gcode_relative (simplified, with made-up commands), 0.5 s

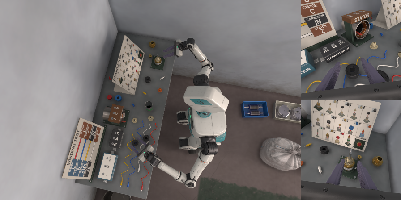R 288 -556 166, 73 -6 -68, -8 -100 0, 41. L 566 154 73, 58 -58 -57, -71 -70 0, 70. Base. Camera 378 350 1912, 3 -28 -96, -100 5 -4

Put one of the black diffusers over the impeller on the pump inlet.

T2 G91 G1 X2.8 Y-2.7 Z-8.4 A0.1 B-0.1 C0.2 S69.7
